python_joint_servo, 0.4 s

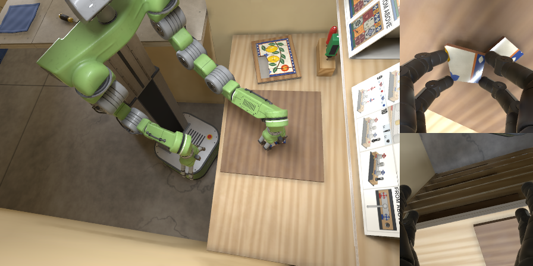R joints 1 -47 92 72 110 159 9, 392 -202 972, 0 0 -100, -19 98 0, 126, tips 18 -74 147, 18 74 147, -18 74 147, -18 -74 147. L joints -13 36 28 39 133 129 29, 645 69 937, 2 0 -100, 46 89 1, 42, tips 18 29 147, 18 -30 146, -18 -24 146, -18 25 146. Torso joints 742. Base. Camera 754 -343 2050, -35 23 -91, 82 54 -18
right.servo_j([0.009, -0.821, 1.597, 1.263, 1.922, 2.778, 0.152])
right.gripper.move(0.126)
right.move_thumb(0.018, -0.074, 0.147)
right.move_index(0.018, 0.074, 0.147)
right.move_middle(-0.018, 0.074, 0.147)
right.move_ring(-0.018, -0.074, 0.147)
left.servo_j([-0.226, 0.637, 0.488, 0.685, 2.326, 2.249, 0.504])
left.gripper.move(0.042)
left.move_thumb(0.018, 0.029, 0.147)
left.move_index(0.018, -0.030, 0.146)
left.move_middle(-0.018, -0.024, 0.146)
left.move_ring(-0.018, 0.025, 0.146)
torso.move(0.742)
base.move(0.000, 0.000, 0.000)

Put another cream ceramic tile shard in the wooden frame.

right.servo_j([0.008, -0.818, 1.595, 1.262, 1.922, 2.776, 0.153])
left.servo_j([-0.080, 0.263, 0.745, 0.953, 2.119, 2.529, 0.755])
left.gripper.move(0.027)
left.move_thumb(0.018, 0.019, 0.144)
left.move_index(0.018, -0.016, 0.143)
left.move_middle(-0.018, -0.011, 0.142)
left.move_ring(-0.018, 0.011, 0.142)
